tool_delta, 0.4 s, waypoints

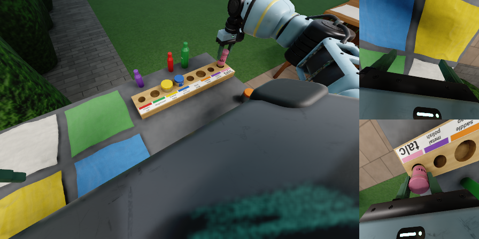R 233 392 610, 0 100 0, -93 0 -36, 41. L -419 302 -13, 0 100 0, -86 0 -52, 110. Base. Head -31 61. Camera 1286, 0 87 49, 100 0 0

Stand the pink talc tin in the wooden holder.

R500500508500500500493 B500500500
